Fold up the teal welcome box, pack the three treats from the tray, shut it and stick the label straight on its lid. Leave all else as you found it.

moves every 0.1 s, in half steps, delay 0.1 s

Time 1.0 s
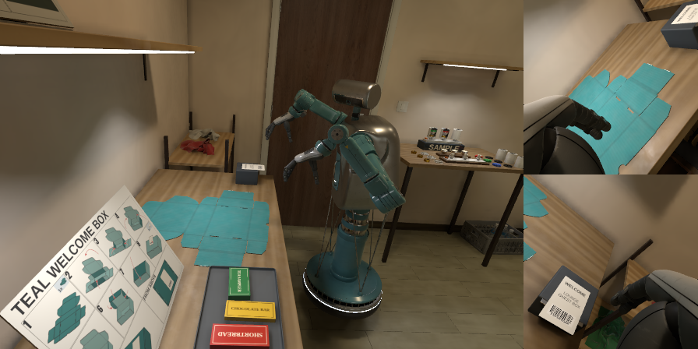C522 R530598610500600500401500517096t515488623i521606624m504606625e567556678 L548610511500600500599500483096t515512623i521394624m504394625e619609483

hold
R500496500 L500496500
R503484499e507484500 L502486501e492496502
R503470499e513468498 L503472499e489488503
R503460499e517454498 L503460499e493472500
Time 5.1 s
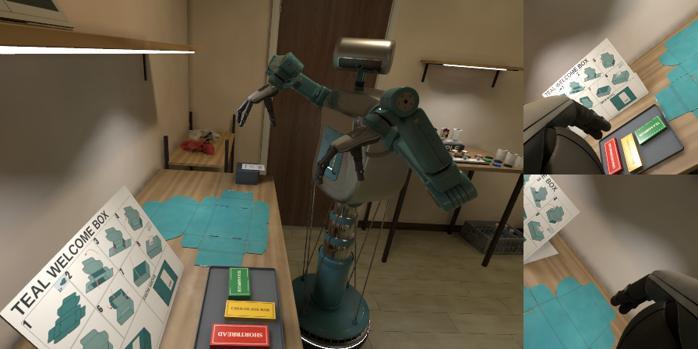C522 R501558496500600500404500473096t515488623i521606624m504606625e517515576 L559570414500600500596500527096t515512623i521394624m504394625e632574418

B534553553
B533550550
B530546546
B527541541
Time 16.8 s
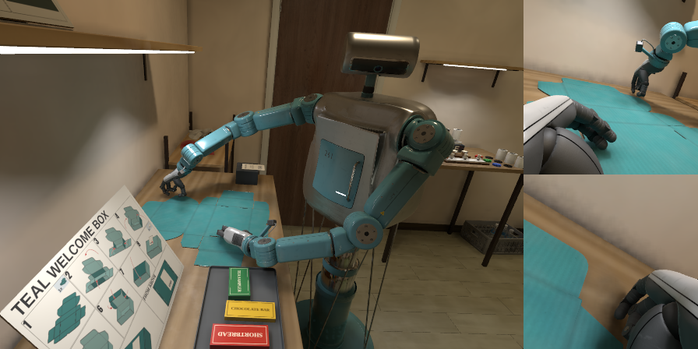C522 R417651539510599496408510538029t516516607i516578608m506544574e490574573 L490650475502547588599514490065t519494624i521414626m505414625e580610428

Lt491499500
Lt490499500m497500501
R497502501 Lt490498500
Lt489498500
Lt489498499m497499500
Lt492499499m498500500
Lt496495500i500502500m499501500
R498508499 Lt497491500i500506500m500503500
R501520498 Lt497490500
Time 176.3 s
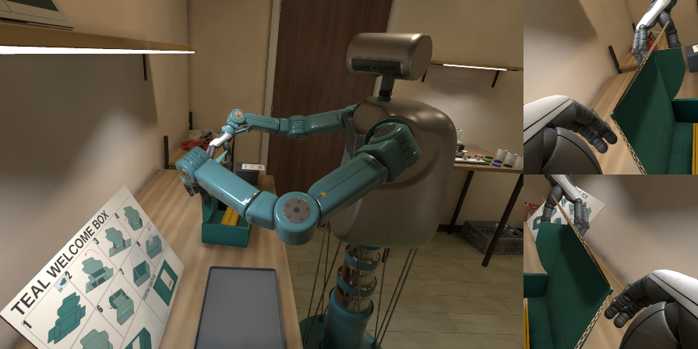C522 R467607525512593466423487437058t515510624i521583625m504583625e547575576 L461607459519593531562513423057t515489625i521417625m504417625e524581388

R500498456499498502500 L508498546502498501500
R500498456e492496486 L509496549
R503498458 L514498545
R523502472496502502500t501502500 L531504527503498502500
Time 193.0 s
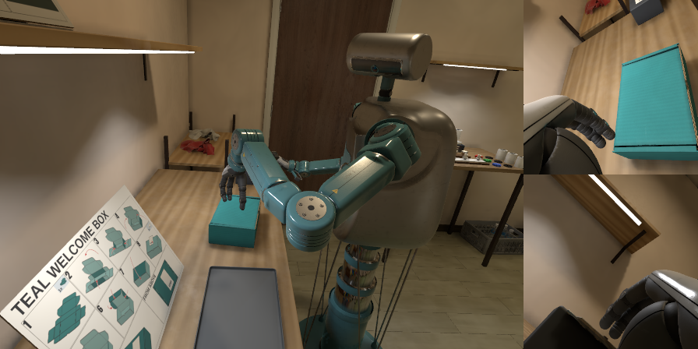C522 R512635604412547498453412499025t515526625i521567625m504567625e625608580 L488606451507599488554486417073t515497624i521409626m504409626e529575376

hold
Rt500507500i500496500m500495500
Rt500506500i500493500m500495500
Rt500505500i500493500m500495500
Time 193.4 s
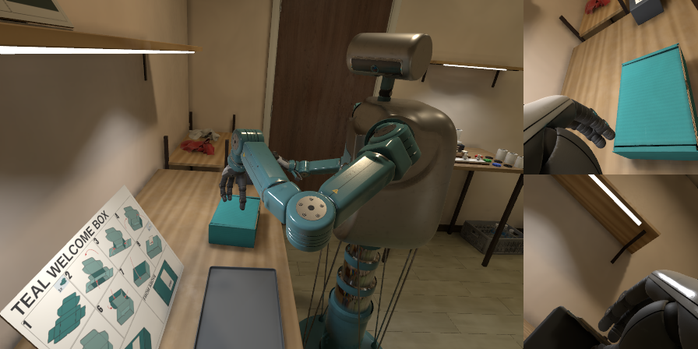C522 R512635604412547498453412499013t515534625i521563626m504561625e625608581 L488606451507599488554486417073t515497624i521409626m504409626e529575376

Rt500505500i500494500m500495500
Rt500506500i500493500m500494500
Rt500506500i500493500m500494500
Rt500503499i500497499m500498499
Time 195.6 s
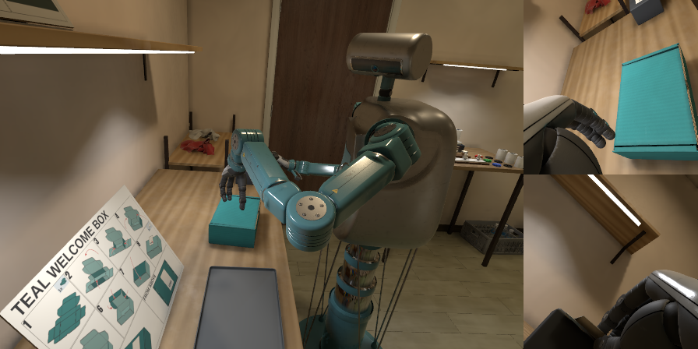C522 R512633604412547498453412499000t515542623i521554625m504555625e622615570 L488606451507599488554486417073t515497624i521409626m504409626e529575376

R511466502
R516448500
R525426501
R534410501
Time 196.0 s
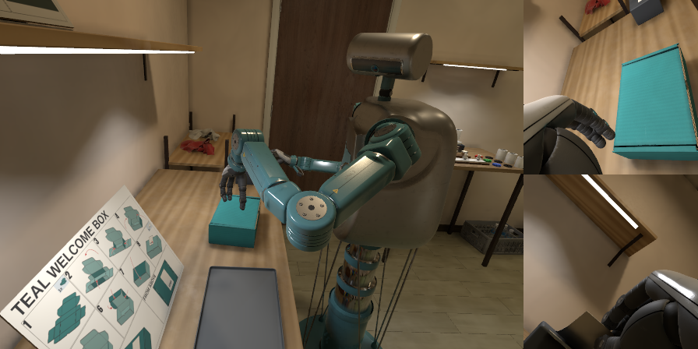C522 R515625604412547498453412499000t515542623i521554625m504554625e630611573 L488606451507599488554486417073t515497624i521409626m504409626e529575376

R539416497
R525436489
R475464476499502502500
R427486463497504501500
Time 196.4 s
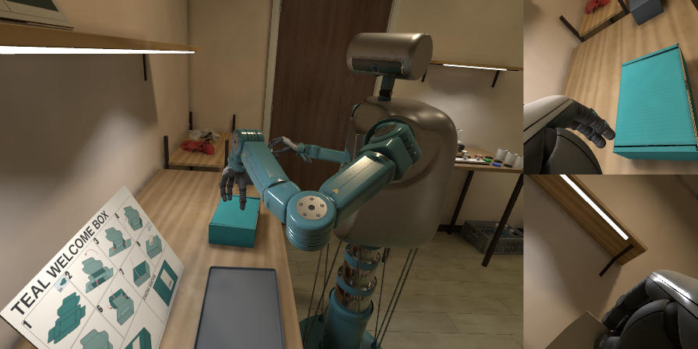C522 R520609603412547498453412500000t515542623i521554625m504554625e637605577 L488606451507599488554486417073t515497624i521409626m504409626e529575376

R406496451497504501500
R407498442
R413498434500504500500
R419498428498504499500
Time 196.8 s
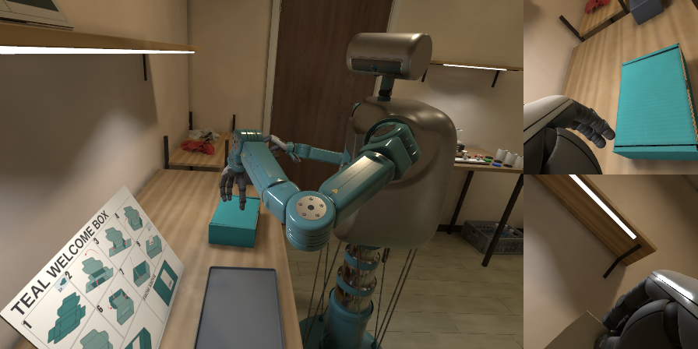C522 R501608592412547500453412502000t515542623i521554625m504554625e623610579 L488606451507599488554486417073t515497624i521409626m504409626e529575376

R423498421497504501500
R431498416t500504499m501497498
R442498409498502499500
R448498406498502499500e446520466
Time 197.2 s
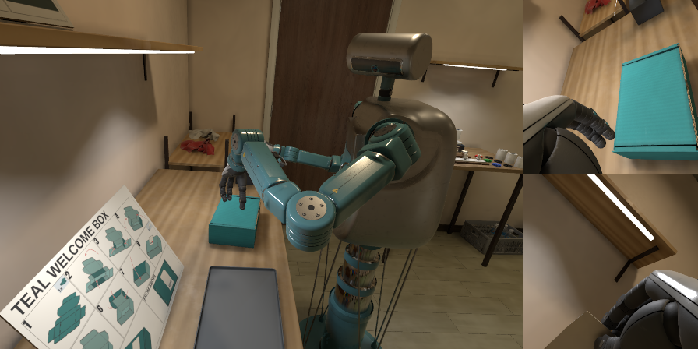C522 R485608575412547502453412505000t515542623i521554625m504554625e609615574 L488606451507599488554486417073t515497624i521409626m504409626e529575376

R455496402497504501500e448522454
R461496399497504501500
R473496394497502501500
R483498393498502499500
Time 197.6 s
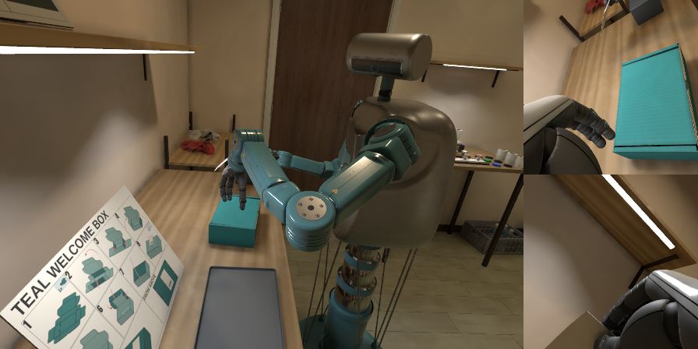C522 R476607554412547503453412508000t515542624i521553625m505554624e599620561 L488606451507599488554486417073t515497624i521409626m504409626e529575376

R492498394498502499500e480514431
R499498393497504501500e483508446
R507498391e483504462
R513496392497502501500e481500473
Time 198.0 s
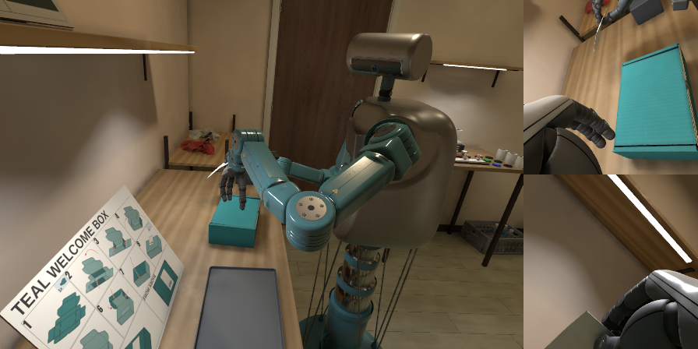C522 R474606531412547505454412510000t515542624i521553625m505553624e595622549 L488606451507599488554486417073t515497624i521409626m504409626e529576376

R525496397498502499500e482498483
R536498398498502499500e482496487
R545498401497502501500e484498484
R550498404497504501500e499502465
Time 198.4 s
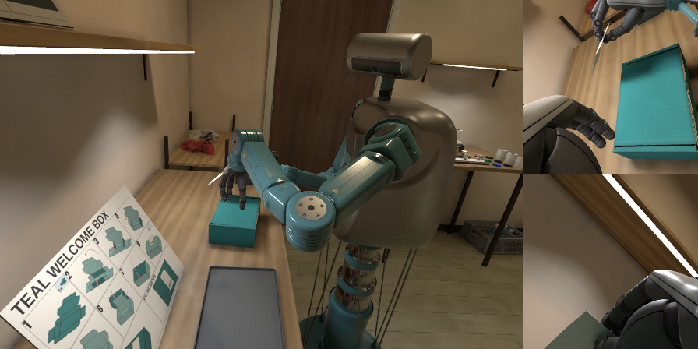C522 R480606509412547506454412512000t515542624i521553625m505553624e591622545 L488606451507599488554486417073t515497624i521409626m504409626e529575376

R555498409498504499500
R554498418498502499500
R535500451
hold
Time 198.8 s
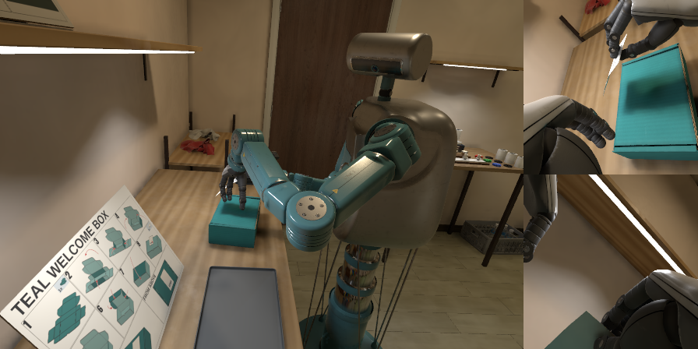C522 R491605490412547507454412515000t515542624i521553625m505553624e595622535 L488606451507599488554486417073t515497624i521409626m504409626e529575376

hold
hold
R500522500507494500500 L495512516
R500546500514490499500 L490524533
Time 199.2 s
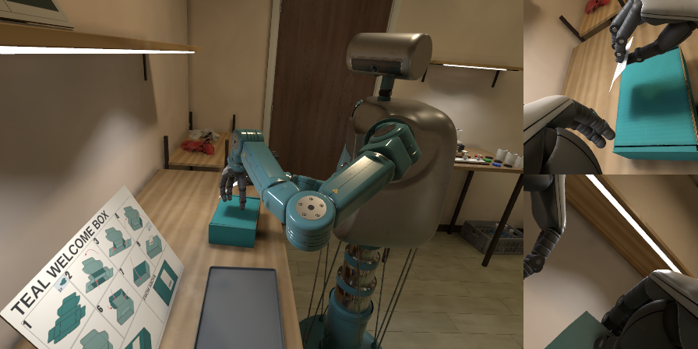C522 R492606490412547507454412514000t515542624i521553625m505553624e595622536 L488606451507599488555486417073t515497624i521409626m504409626e529576377

R499558502514490499500 L487530543
R500554500510492499500t501506498i500497499m500499499 L485528542
R508542498 L489528540
R516528500503498499500 L490528541
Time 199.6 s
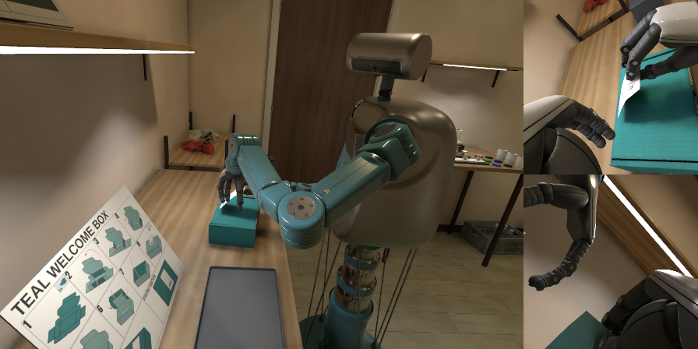C522 R492617490412547506453412503000t515542624i521554625m505554624e596623541 L485612460508599488554486417073t515497624i521409626m504409626e525580385

R519524499 L491528543
R517524498 L493528544
R515524497 L498526543
R514524499 L503526543
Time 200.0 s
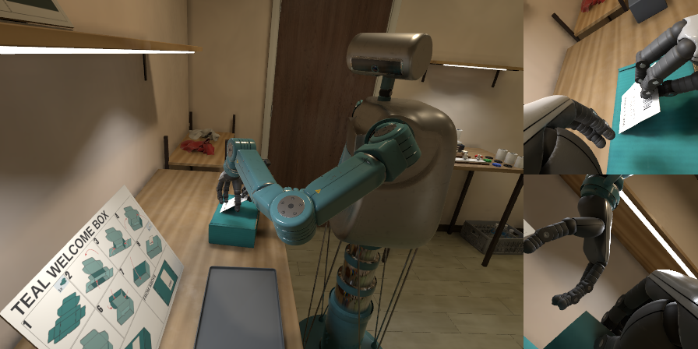C522 R496622490412547505453412502000t515542624i521554625m505554624e598623542 L484618469508599488554486417073t515497624i521409626m504409626e523583393

R513526501 L506524545
R512526500 L509526544
R510526499 L511524545
R507526500 L511524541
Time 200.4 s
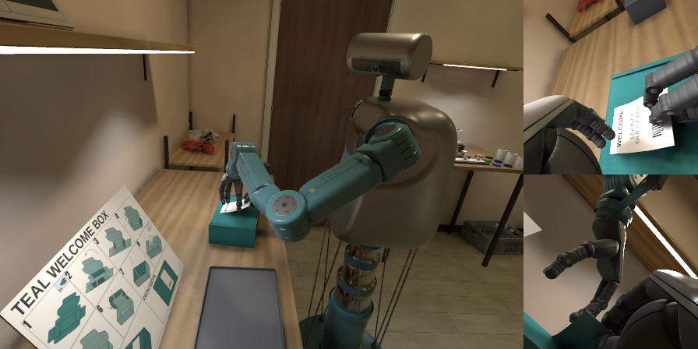C522 R498627489412547505453412502000t515542624i521554625m505554624e600623543 L485623479508599488554486417073t515497624i521409626m504409626e522587400

R504516500 L506528526
R500506500 L502530508
L500532500
L500528500
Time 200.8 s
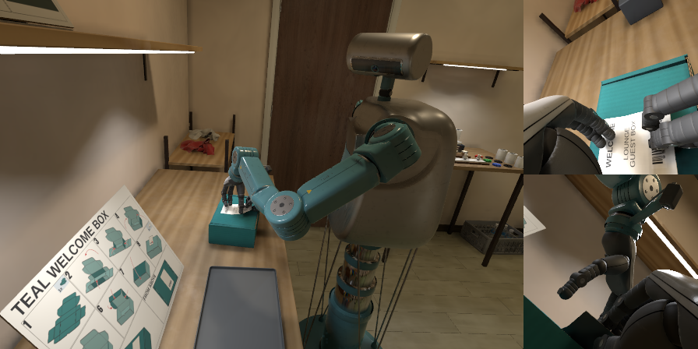C522 R499631489412547506453412502000t515542624i521554625m505554624e600623543 L486629483508599488554486417073t515497624i521409626m504409626e523590403

L501520498
hold
L502516497498500496500
R500500500 Li501497499
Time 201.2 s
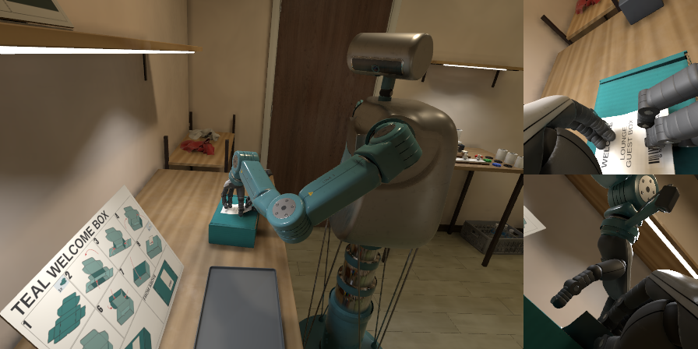C522 R499630489412547506453412502000t515542623i521554625m505554624e600623543 L486630484506599490555488417071t515497624i521412626m504411625e524590402

Rt501504499i500497499 Li501496499m500497500
R500498500t500501500i500499500m500499500
R498496499t500499500i500501500m500501500 Li501496500m500496501
R498496499t500499500i500501500m500502500 Li500495500m500495501
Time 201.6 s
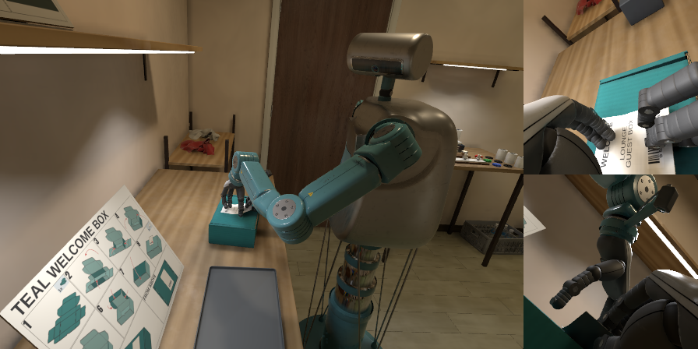C522 R499630489412547505453412502000t515541624i521554625m505554624e600623543 L486631484506599490555489417071t515497624i521411625m504411624e524590402

R500494500t500498500i500502500m500503500 Lm500495502
R502496501t500497500i500503500m500503500
R504498500t501494500i500505500m500505500 Lm500495502
R506500501t500493499i500505500 Li501496500
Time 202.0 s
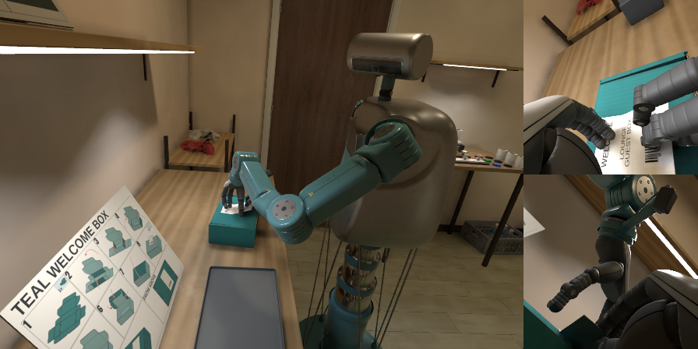C522 R499629489412547505453412502004t515538624i521556625m505557624e600623543 L486631484506599491555489417072t515497624i521410625m504411625e524590402

R507500500t500494500m500503501 Lm500494502
R510500499t500495499 Lm500493501
R512500500t500497500 Li500498500
R513500498i500501500m500501500 Li500499500m500492501
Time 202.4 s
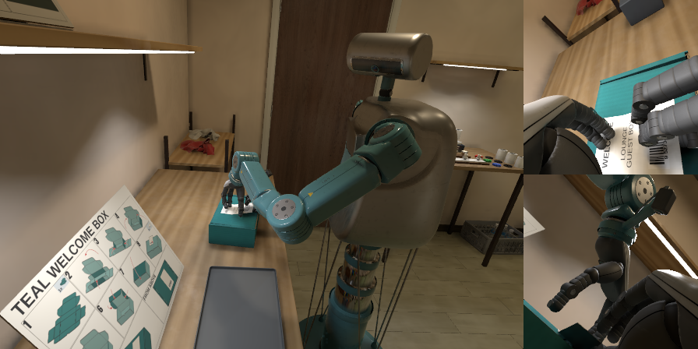C522 R500629489412547506453412502016t515530624i521561625m505561625e601623543 L486630484506599491555489417073t515497624i522407625m504412625e524590402

R511498497 Lm500491501
R511498497t499501499 Li499500500
R513500498
R513500498t499502499 Li499501500m499490501
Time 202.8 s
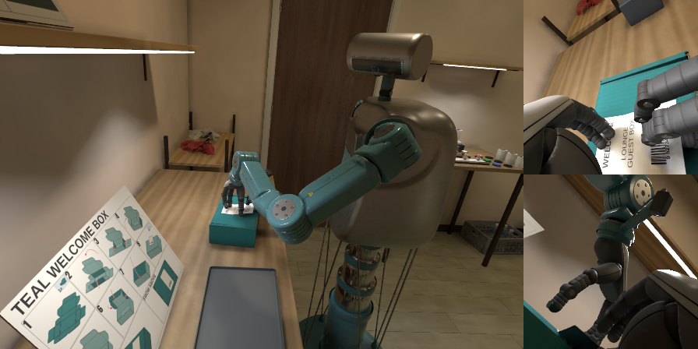C522 R501629489412547506453412502017t515529624i521561625m505562625e601623543 L486630484506599491554489417073t515497624i522407625m505411625e524590402

R515500497t499502500
R518500497 Li499502500m499490502
R517500498 Lm499490502
R514500499t500501500 Lm499490502
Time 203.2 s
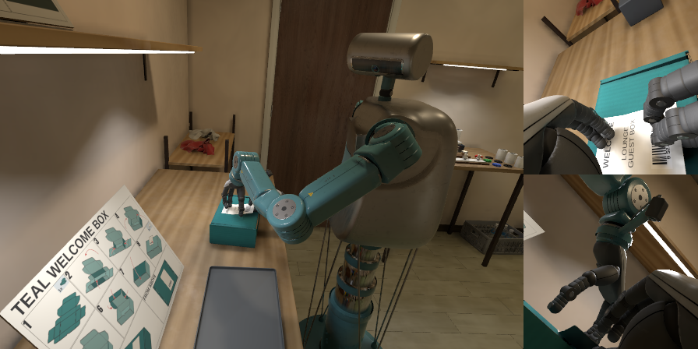C522 R504629489412547505453412502015t515531624i521562625m505562625e604623543 L486630484506599491555489417073t515497624i521408625m504410625e524590402

R516500500
R511502502
hold
Lm499489501
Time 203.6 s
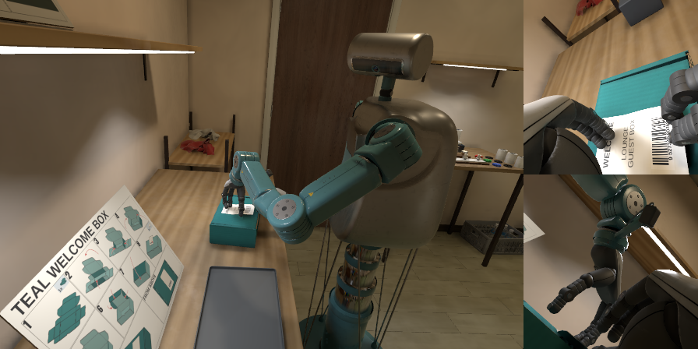C522 R507629489412547505453412502015t515532624i521562625m505562625e606623544 L486630484506599490555489417073t515497624i521409625m504410625e524590402

R498500499
hold
hold
R497502501
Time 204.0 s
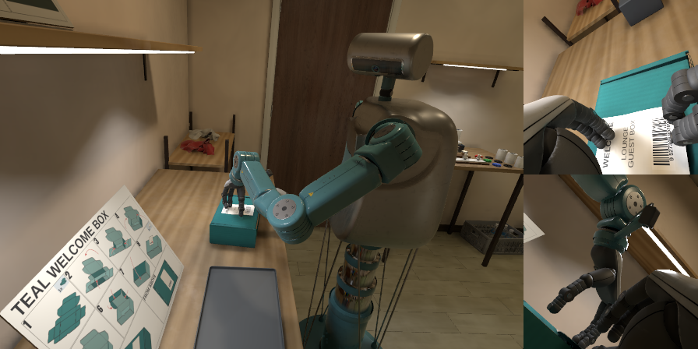C522 R507629489412547506453412502015t515532624i521562625m505562625e606623544 L486630484506599490555489417073t515497624i521409625m504410625e524590402

hold
hold
R500498507t500498500i500502500m500501500 L500514496
R512478535t500493500i500507500m500507500 L501498498
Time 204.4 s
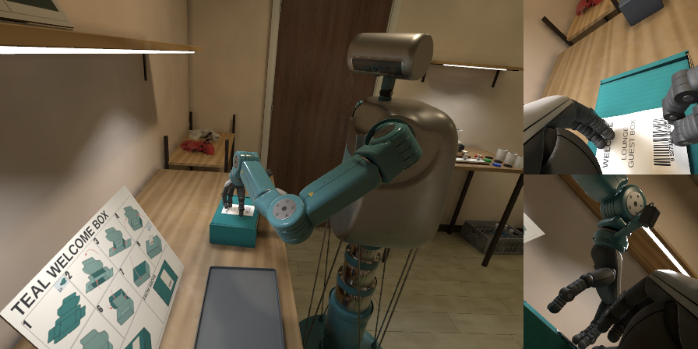C522 R507629489412547505453412502015t515532624i521562625m505562625e606623544 L486630484506599490555489417073t515497624i521409625m504410625e524590402

R524458567t500487500i500513500m500513500 L508484502
R523450589t500483500i500517500m500517500e532486581 L530484504
R513450593t501482500i500518500m500518500 L553492500m500504499
R505452595t501482500i500518500m500518500 L544512495m501509499
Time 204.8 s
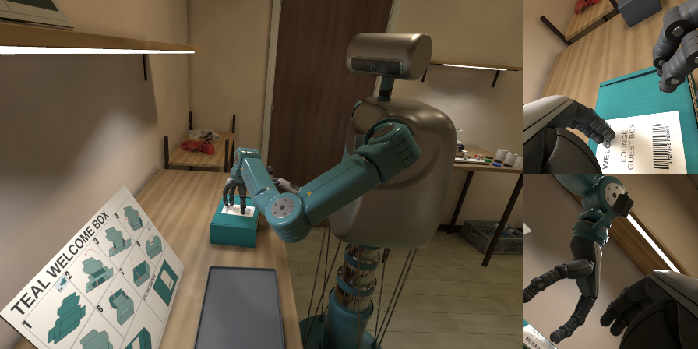C522 R511621503412547505453412502043t515518624i522576625m505576625e612621560 L491628484507599489554487417078t515497624i521409625m503399626e524591401

R502452596 L521522496m501509499
R501454598 L507520500
R502456589t500497500e511456580
R501472554 L505496499
